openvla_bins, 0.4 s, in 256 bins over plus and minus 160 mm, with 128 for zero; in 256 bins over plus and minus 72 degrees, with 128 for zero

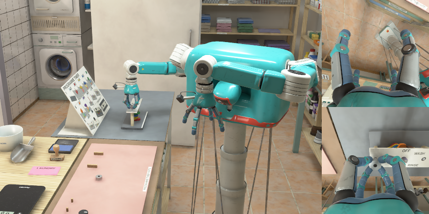R -155 -5 2184, -1 94 35, 77 -22 60, 21, tips 0 -18 122, 17 0 121, 0 17 122, -17 0 122. L 150 63 1449, 0 93 36, -86 -18 47, 126, tips 0 73 123, 73 0 123, 0 -73 123, -73 0 123. Base. Camera 902, 0 -93 -35

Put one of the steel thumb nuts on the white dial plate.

128 135 130 128 128 128 13 128 129 127 127 127 128 128 128 128 129 128 128 128 128 128 128 128 128 255 128 128 128 128 128 128 128 128 128 128 128 128 128 128 128
